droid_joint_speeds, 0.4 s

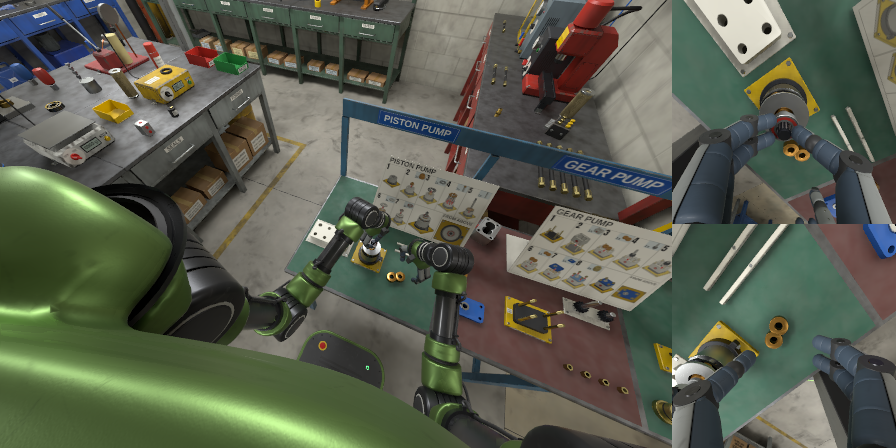R joints -12 -4 118 24 -81 145, 461 -96 956, 0 0 -100, -64 -77 0, 62, tips 0 -40 145, 12 39 147, -12 39 146. L joints -17 4 109 16 -76 160, 510 54 957, -1 -3 -100, 77 -64 1, 16, tips 0 17 144, 12 -16 146, -12 -17 146. Torso joints 709. Base. Camera 94 27 1701, 49 21 -85, 39 -92 0

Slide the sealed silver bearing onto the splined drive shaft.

[0.00, 0.00, 0.00, 0.00, 0.00, 0.00, 0.51, 0.000, 0.000, 0.000, 0.000, 0.000, 0.000, 0.000, 0.000, 0.000, 0.04, -0.11, -0.05, 0.10, 0.26, -0.11, 0.99, 0.000, 0.000, 0.000, 0.000, 0.000, 0.000, 0.000, 0.000, 0.000, 0.000, 0.000, 0.000, 0.000]
